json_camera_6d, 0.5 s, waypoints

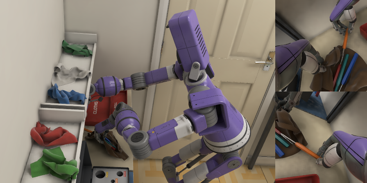R -322 198 1828, -9 80 59, -45 50 -74, 7, tips 15 35 125, 22 57 126, 4 57 126, -13 52 122. L -192 249 1724, -9 80 59, 97 -6 24, 0, tips 15 -37 126, 21 -53 126, 4 -50 127, -13 -47 122. Base. Camera 1305, 9 -80 -59
{"right": {"position": [-0.322, 0.198, 1.828], "rotation": [0.888, 0.332, -0.317, -0.451, 0.497, -0.742], "gripper": 0.007, "thumb": [0.015, 0.035, 0.125], "index": [0.022, 0.057, 0.126], "middle": [0.004, 0.057, 0.126], "ring": [-0.013, 0.052, 0.122]}, "left": {"position": [-0.192, 0.249, 1.724], "rotation": [-0.234, -0.592, 0.772, 0.968, -0.064, 0.244], "gripper": 0.000, "thumb": [0.015, -0.037, 0.126], "index": [0.021, -0.053, 0.126], "middle": [0.004, -0.050, 0.127], "ring": [-0.013, -0.047, 0.122]}, "base": [0.000, 0.000, 0.000]}

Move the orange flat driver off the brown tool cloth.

{"right": {"position": [-0.324, 0.193, 1.828], "rotation": [0.875, 0.351, -0.333, -0.473, 0.483, -0.737], "gripper": 0.000, "thumb": [0.016, 0.050, 0.120], "index": [0.020, 0.046, 0.122], "middle": [0.004, 0.054, 0.124], "ring": [-0.013, 0.051, 0.121]}, "left": {"position": [-0.192, 0.249, 1.724], "rotation": [-0.234, -0.592, 0.772, 0.968, -0.064, 0.244], "gripper": 0.000, "thumb": [0.017, -0.059, 0.117], "index": [0.020, -0.041, 0.121], "middle": [0.004, -0.042, 0.122], "ring": [-0.013, -0.048, 0.122]}, "base": [0.000, 0.000, 0.000]}
